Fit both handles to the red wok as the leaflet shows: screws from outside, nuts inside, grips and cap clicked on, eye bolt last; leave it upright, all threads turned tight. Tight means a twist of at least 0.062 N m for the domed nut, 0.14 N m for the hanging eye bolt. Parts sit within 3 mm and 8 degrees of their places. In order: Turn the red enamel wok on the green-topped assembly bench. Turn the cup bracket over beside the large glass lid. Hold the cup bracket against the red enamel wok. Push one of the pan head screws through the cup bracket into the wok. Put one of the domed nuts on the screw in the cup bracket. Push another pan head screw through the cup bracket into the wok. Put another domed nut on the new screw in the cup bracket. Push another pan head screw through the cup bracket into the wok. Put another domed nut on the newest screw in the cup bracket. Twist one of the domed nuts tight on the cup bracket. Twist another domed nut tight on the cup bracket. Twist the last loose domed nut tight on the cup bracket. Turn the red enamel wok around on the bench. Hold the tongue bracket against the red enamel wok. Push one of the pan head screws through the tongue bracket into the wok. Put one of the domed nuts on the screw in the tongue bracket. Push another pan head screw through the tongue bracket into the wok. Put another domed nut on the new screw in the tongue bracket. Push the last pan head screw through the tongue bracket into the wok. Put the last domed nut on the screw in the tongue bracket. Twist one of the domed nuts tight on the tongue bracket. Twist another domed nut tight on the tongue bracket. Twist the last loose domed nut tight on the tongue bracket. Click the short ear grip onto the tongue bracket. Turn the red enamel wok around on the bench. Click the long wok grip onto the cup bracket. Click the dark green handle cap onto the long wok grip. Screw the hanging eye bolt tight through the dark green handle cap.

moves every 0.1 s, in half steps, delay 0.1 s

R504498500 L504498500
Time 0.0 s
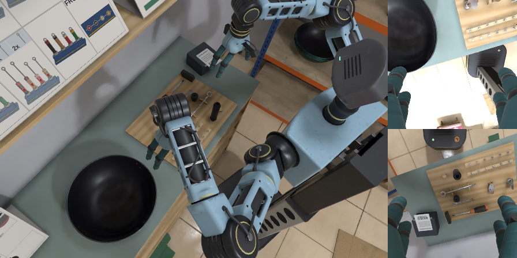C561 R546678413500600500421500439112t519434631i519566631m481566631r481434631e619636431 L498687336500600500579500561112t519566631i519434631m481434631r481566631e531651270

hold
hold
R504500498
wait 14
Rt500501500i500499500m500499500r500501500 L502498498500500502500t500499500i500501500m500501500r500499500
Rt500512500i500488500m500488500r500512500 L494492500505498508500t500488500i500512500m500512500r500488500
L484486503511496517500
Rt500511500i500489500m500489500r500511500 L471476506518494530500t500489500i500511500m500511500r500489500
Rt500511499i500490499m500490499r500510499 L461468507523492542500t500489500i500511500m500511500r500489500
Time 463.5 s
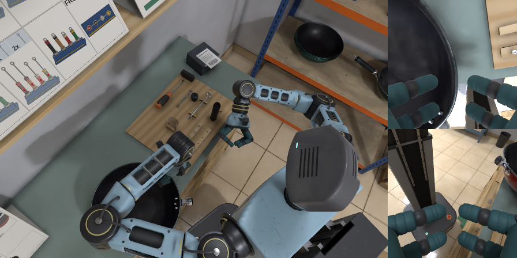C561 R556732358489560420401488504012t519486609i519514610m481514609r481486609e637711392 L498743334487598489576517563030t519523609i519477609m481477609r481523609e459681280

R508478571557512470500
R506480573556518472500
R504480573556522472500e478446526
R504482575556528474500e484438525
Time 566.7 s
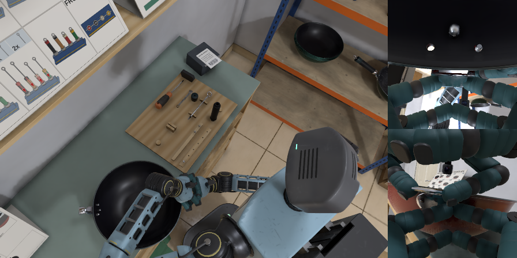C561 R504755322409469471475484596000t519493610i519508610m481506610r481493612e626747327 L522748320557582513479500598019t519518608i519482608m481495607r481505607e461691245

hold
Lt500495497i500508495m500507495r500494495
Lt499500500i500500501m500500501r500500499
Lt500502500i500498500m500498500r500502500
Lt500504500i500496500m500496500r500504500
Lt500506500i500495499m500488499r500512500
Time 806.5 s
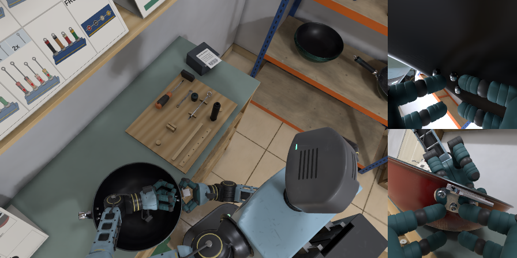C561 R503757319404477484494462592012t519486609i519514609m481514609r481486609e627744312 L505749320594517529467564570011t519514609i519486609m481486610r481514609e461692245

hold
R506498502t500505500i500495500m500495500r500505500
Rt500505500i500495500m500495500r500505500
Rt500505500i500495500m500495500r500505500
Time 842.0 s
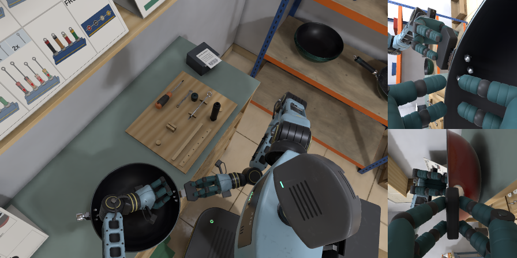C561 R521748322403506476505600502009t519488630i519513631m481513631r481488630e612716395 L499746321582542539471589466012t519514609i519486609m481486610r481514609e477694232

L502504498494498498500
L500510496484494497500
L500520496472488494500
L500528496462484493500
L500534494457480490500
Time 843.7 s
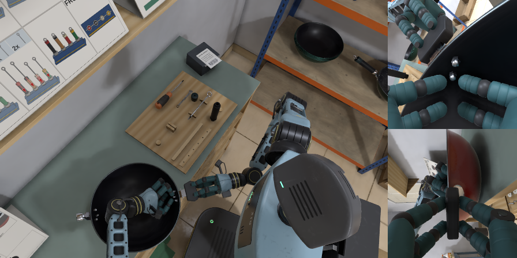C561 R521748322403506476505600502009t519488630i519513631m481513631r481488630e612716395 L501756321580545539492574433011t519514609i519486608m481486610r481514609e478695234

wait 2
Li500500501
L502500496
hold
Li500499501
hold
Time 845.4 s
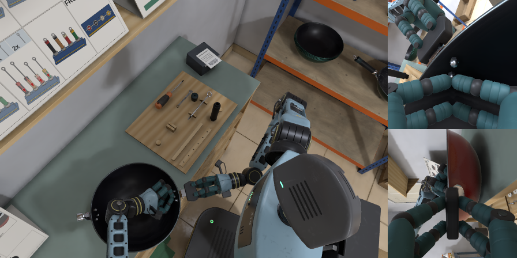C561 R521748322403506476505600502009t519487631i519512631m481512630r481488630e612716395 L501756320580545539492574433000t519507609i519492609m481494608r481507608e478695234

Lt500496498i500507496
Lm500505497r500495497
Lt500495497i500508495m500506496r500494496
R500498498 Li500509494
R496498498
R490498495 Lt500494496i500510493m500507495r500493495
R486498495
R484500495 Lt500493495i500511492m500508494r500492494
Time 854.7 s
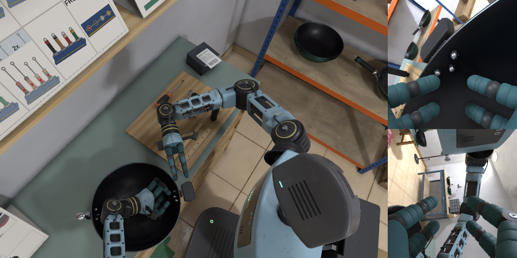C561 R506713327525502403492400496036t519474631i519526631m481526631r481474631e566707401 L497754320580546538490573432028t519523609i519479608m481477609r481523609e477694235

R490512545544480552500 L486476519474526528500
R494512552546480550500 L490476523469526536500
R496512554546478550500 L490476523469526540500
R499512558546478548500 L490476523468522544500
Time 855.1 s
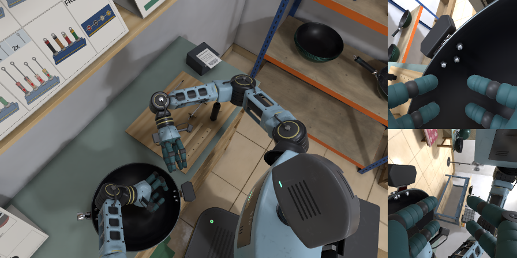C561 R504715333530529409519405476036t519474631i519526631m481526631r481474631e562701402 L494752321578558524476564427030t519523609i519477609m481477609r481523609e477687244

R503512562546478546500 L490476521470518546500
R512512573549478542500 L492474519474516550500
R521512584551480540500 L492476519476512552500
R531512591551480536500 L492476519480510555500
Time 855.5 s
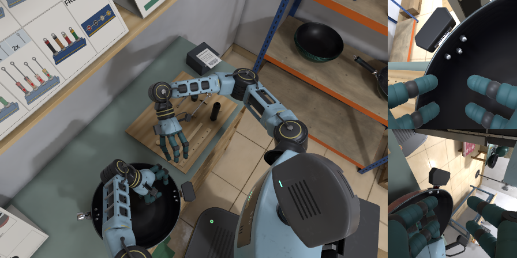C561 R503718343528558423547422458036t519474631i519526631m481526631r481474631e562695404 L492749325564577504454542422030t519523609i519477609m481477609r481523609e479677256

R534512595551480534500 L492478519482506555500
R540512598550482532500 L492478519486504555500
R548514598548482528500 L493478517487502557500
R562514597542486523500 L493478517491500557500
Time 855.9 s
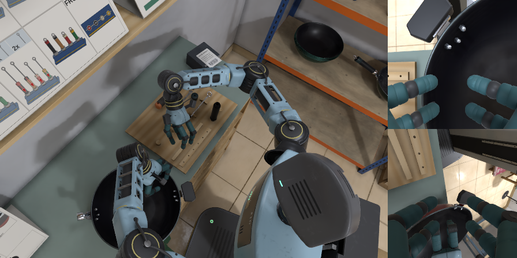C561 R507721359520581445566447446036t519474631i519526631m481526631r481474631e570690408 L490745328539592490441517421030t519523609i519477609m481477609r481523609e484666264

R576514596537488517500 L495478516495498558500
R586514597533492515500 L502484522498496552500
R590516598531494513500 L510492531500496546500
R592516598531494513500 L517502537501498534500e536496545
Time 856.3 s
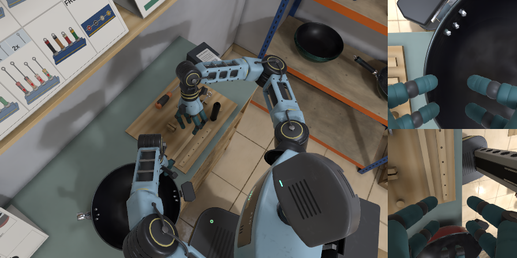C561 R518724378511594469576472442036t519474631i519526631m481526631r481474631e586685411 L488742332505599485440491421030t519523609i519477609m481477609r481523609e491656270

R592516598531494511500 L523508538e527514540
R591516596531494511500 L522510528
R589514595531494509500 L515506515
R580512583527494508500
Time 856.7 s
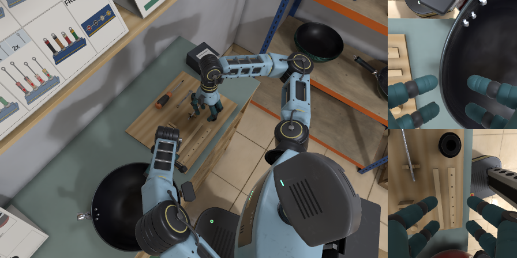C561 R531727392505598483579486441036t519474631i519526631m481526631r481474631e606679409 L490743337491598485442483420030t519523609i519477609m481477609r481523609e496656276

R567508568524496506500
R545506542516498505500
R522502522 L500498498
hold
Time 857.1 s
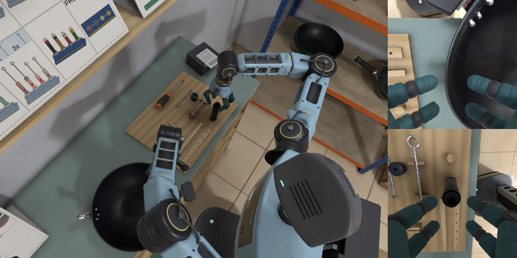C561 R544729407500600498581499442036t519474631i519526631m481526631r481474631e620672403 L491743339490598486443483420030t519523609i519477609m481477609r481523609e496656277

hold
hold
hold
R502498496
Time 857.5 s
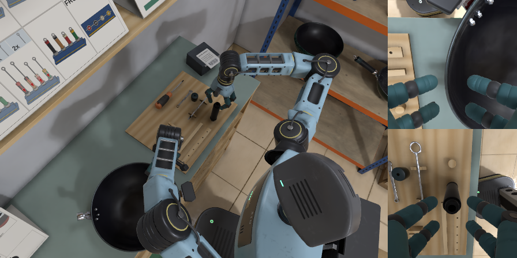C561 R545729408500600500581500442036t519474631i519526631m481526631r481474631e621672403 L491743339490598486442483420030t519523609i519477609m481477609r481523609e496657277

hold
L500500496
R500498496
hold
L500498496
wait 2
L502510494e492516499
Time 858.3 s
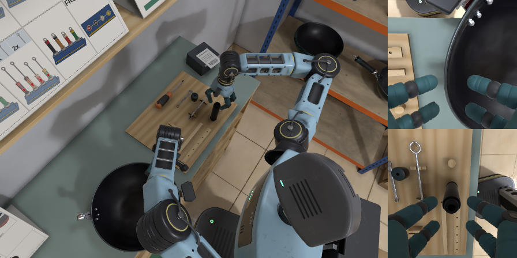C561 R545729408500600500581500442036t519474631i519526631m481526631r481474631e621672403 L491743339490598486442483420030t519523609i519477609m481477609r481523609e496656277

L500524494e486530499
L501538492
L499544492
L500542494
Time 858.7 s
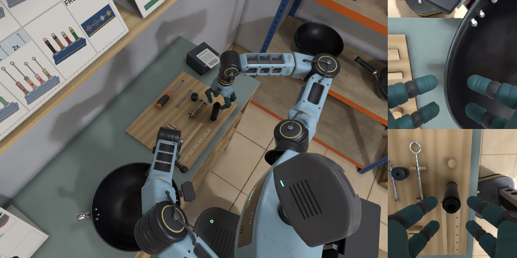C561 R545729408500600500581500442036t519474631i519526631m481526631r481474631e621672403 L491747338490598486442483420030t519523609i519477609m481477609r481523609e495660276

L502538496e494534505
L502528498e492532501
L502522496e492526499
Re498508502 L500512496e494518500
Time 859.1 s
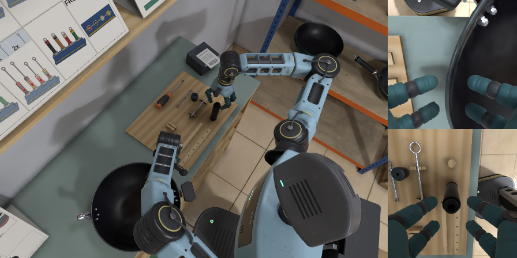C561 R545729408500600500581500442036t519474631i519526631m481526631r481474631e621672403 L491753338490598486442483420030t519523609i519477609m481477609r481523609e494664277

hold
hold
hold
hold
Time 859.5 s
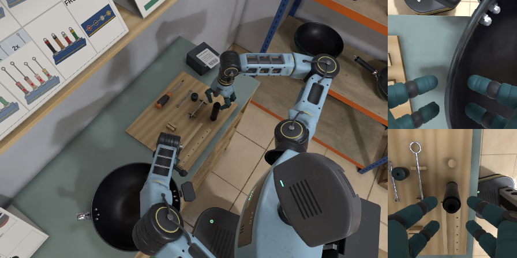C561 R545729408500600500581500442036t519474631i519526631m481526631r481474631e621673403 L491754338490598486443483420030t519523609i519477609m481477609r481523609e493666277

hold
Lt500495500i500505500m500505500r500495500
hold
Lt500495500i500505500m500505500
Lt500495500i500505500m500505500r500495500
Lt500495500i500505500m500505500r500495500
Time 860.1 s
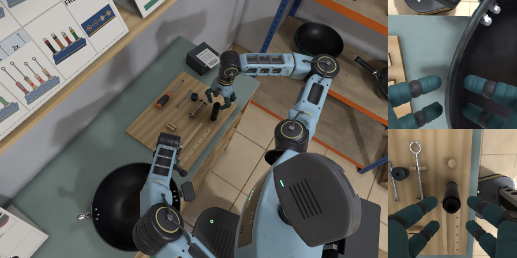C561 R545729408500600500581500442036t519474631i519526631m481526631r481474631e621673403 L491754338490598486442483420022t519519609i519481609m481481609r481519609e493666277

Lt500495500i500505500m500505500
Lt500495500i500505500m500505500r500495500
Lt500495500i500505500m500505500r500495500
Lt500495500i500505500m500505500
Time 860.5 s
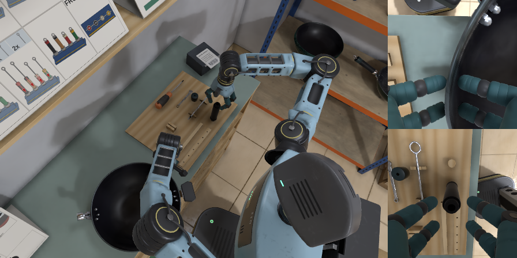C561 R545729408500600500581500442036t519474631i519526631m481526631r481474631e621673403 L491754338490598486442483420009t519512609i519487609m481487609r481514609e493666277

Lt500495500i500505500m500505500r500495500
Lt500500499i500505500m500505500r500495500
Lt500501499i500505500m500502500
Lt500497498i500502498m500503498r500498498
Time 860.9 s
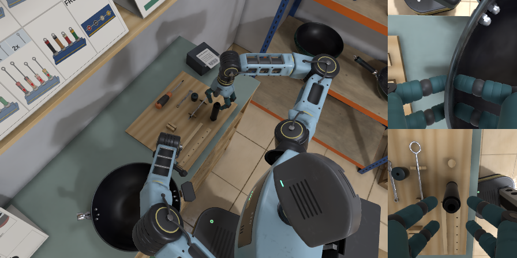C561 R544729408500600500581500442036t519474631i519526631m481526631r481474631e621673403 L491754338490598486442483420000t519508610i519492609m481492609r481509609e493666277

Lt500493495i500507493m500508493r500493493
Lt500489493i500512489m500513489r500487489
Lt500490493i500513488m500514488r500486488
hold
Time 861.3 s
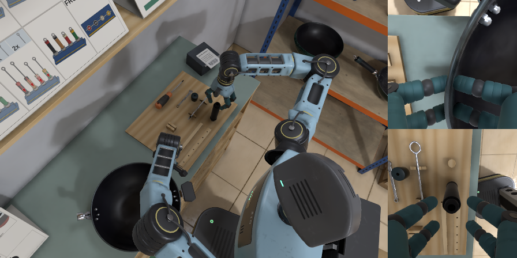C561 R544729408500600500581500442036t519474631i519526631m481526631r481474631e621673403 L491754338490598486442483420000t519507608i519493608m481493608r481508608e493666277

Lr500487489
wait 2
L504498496502506500500
L509498493502514500500
L511498489502520500500
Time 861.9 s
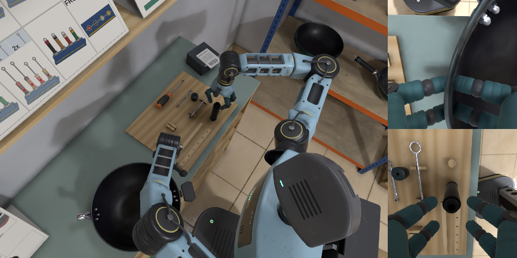C561 R544729408500600500581500442036t519474631i519526631m481526631r481474631e621673403 L491754338490598485442482420000t519507608i519493608m481493608r481508608e493666277

L513498487500526500500
L513498485500530500500t500493495m500513488
L513498483500532500500
L512498479502538498500
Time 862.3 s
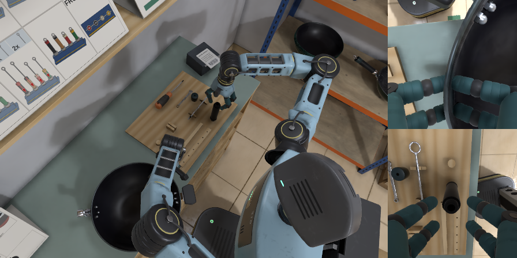C561 R545729408500600500581500442036t519474631i519526631m481526631r481474631e621673403 L493754336488598487433482428000t519506607i519493609m481494608r481508608e492665276

L512498477500542498500
L512498471500546498500
L513498467500550498500
L511498461500552498500
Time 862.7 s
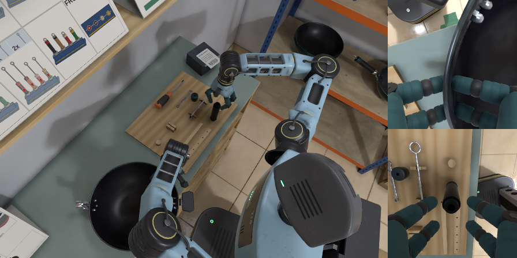C561 R545729408500600500581500442036t519474631i519526631m481526631r481474631e621673403 L494754334486598489422482440000t519505607i519492609m481494608r481509609e491662273

L510498455500556498500t500494496i500515487r500485487
L506498448500560500500
L503498442500564500500
L497498436500568498500
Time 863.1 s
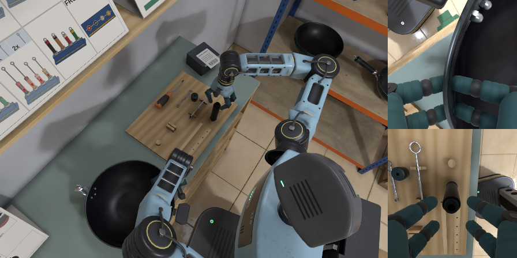C561 R545729408500600500581500442036t519474631i519526631m481526631r481474631e621673403 L496754327483598494407482467000t519505607i519492609m481495608r481510609e488659267

L492498431500570498500
L486498425500574498500t500495497
L478498420500576498500
L471498415500578498500
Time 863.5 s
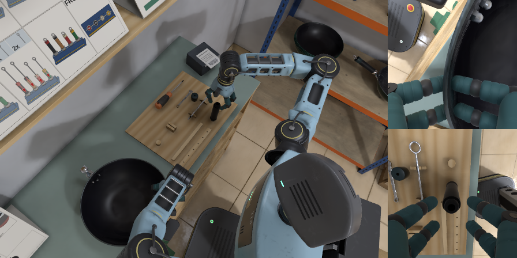C561 R545729408500600500581500442036t519474631i519526631m481526631r481474631e621673403 L495754316482598500402482502000t519505608i519492609m481495608r481510609e484655257

L465500415498578498500e484484400
L459498416498578500500i500515486r500484486e487492393
L454498420498578500500e486512380
L450498424500576500500e485538364
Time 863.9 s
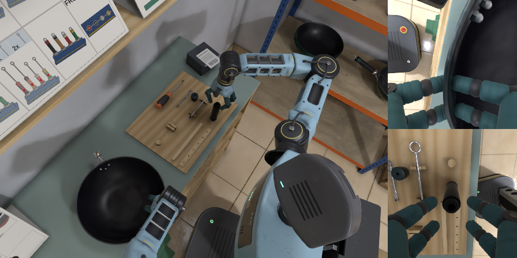C561 R544729408500600500581500442036t519474631i519526631m481526631r481474631e621673403 L490754303484598507411482541000t519505608i519492609m481495608r481510609e481653241

L448500428500574498500e491554363
L443500433498572500500e500558374
L443500439498570500500e507562386
L442500447498566500500e512564403
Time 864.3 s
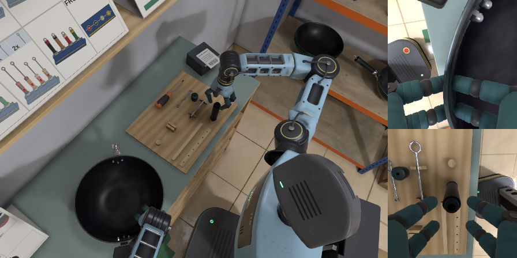C561 R544729408500600500581500442036t519474631i519526631m481526631r481474631e621673403 L483754293487598513430482569000t519505608i519492608m481495608r481510609e480659220

L446500453498560500500e514554425
L447500460498556500500e514534445
L451498466498552500500e513516463
L454498472498546500500
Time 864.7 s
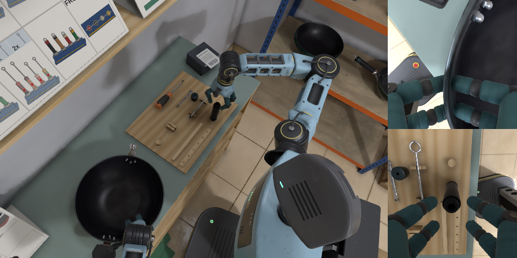C561 R544729408500600500581500442036t519474631i519526631m481526631r481474631e621673403 L473754286492598516457482589000t519505608i519492608m481495608r481509608e482668206

L458498479498542500500
L463498483498536500500t500495498r500484485
L467498487500534500500
L471498490500530500500
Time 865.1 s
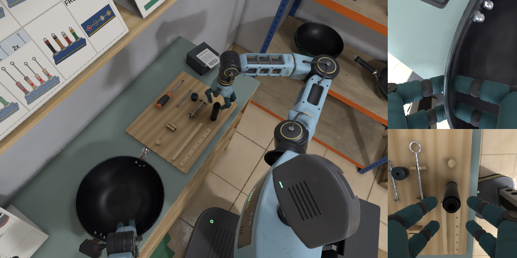C561 R544729408500600500581500442036t519474631i519526631m481526631r481474631e621673403 L465754281497598517483482597000t519505608i519492608m481495608r481509608e483669203

L475498492500528500500
L477498492498524500500
L480498494498522500500
hold
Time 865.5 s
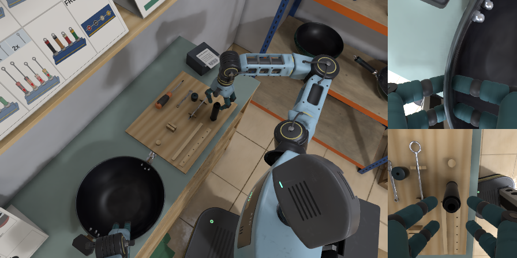C561 R544729408500600500581500442036t519474631i519526631m481526631r481474631e621673403 L460754280500598518497482598000t519505608i519492608m481495608r481509608e483670203

L494498498
hold
hold
hold
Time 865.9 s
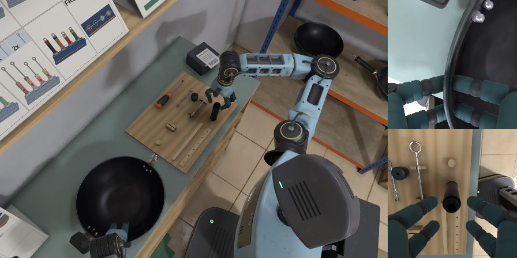C561 R544729408500600500581500442036t519474631i519526631m481526631r481474631e621673403 L458754279501598518503482598000t519505608i519492608m481495608r481509608e483671203

Lt500496499i500512490m500509491r500487489
Lt500499500i500504497m500503497r500495497
Lt500501500i500499500m500499500r500501500
Lt500503500i500497500m500497500r500503500
L502498498500502500500t500505500i500495500m500495500r500506500
L502498498t500517500i500485499m500484499r500516500
Lt500514500i500486499r500512500
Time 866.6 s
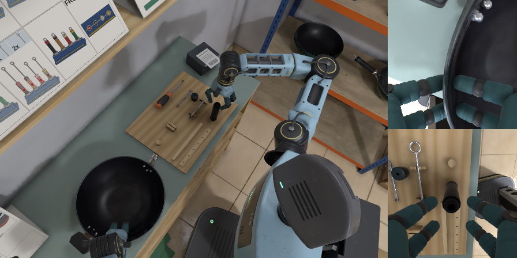C561 R545729408500600500581500442036t519474631i519526631m481526631r481474631e621673403 L458754279501598518504482598006t519510609i519488609m481490609r481513609e483671203

Li500492500m500490500r500507500
Lr500501500
hold
Li500501500
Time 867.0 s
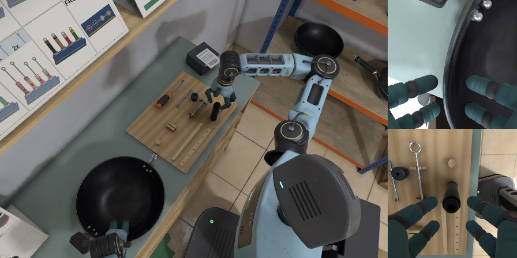C561 R545729408500600500581500442036t519474631i519526631m481526631r481474631e621673403 L458754279501598518504482598028t519522609i519478609m481478609r481522609e483671203

hold
L502492498
L502456498
L502420498
L502422498
L502450498
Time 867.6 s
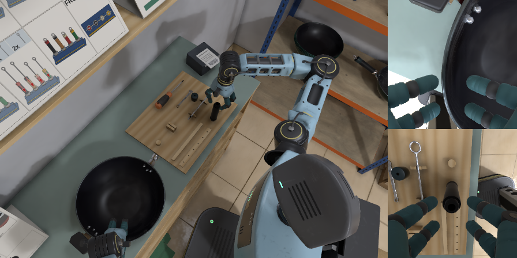C561 R544729408500600500581500442036t519474631i519526631m481526631r481474631e621673403 L458747279501598518504482598028t519522609i519478609m481478609r481522609e484669202

Le500486506
hold
hold
hold
